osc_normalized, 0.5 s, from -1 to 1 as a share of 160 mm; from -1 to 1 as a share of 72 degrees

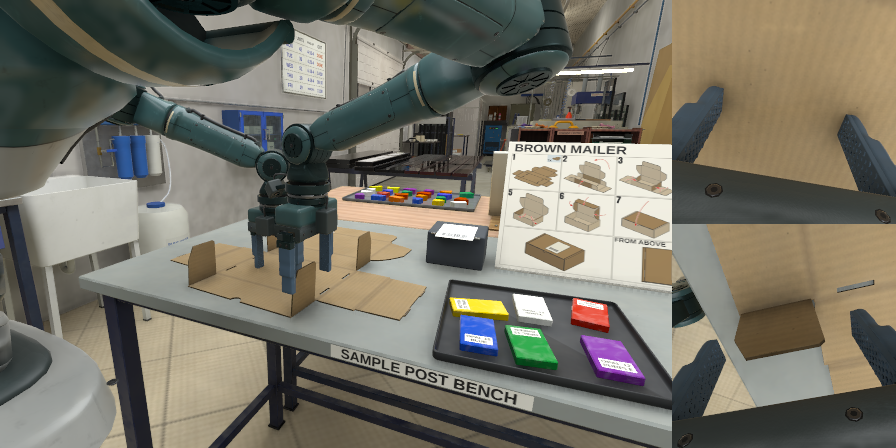R 390 -89 923, 0 1 -100, 100 -5 0, 97. L 500 51 875, 1 0 -100, -5 -100 0, 89. Base. Camera -108 -389 1157, 87 43 -25, 45 -89 0

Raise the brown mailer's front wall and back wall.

[0.026, 0.000, 0.030, 0.000, 0.000, 0.000, -0.62, 0.000, 0.000, 0.000, 0.000, 0.000, 0.000, -0.62, 0.000, 0.000, 0.000]
